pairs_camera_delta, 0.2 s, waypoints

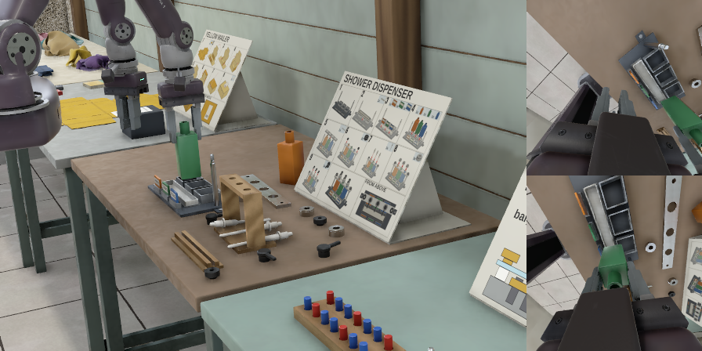R -175 -90 1971, 8 96 26, 96 -15 26, 46. L -318 -124 2098, 7 96 28, 89 6 -45, 20. Base. Camera 615, -7 -96 -28

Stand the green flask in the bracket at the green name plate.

R: position x=+16 y=+0 z=+68 rotation rx=+0.0 ry=-5.2 rz=-1.7 grip=-10 | L: position x=+0 y=+0 z=+0 rotation rx=+0.1 ry=-0.6 rz=-0.2 grip=-1
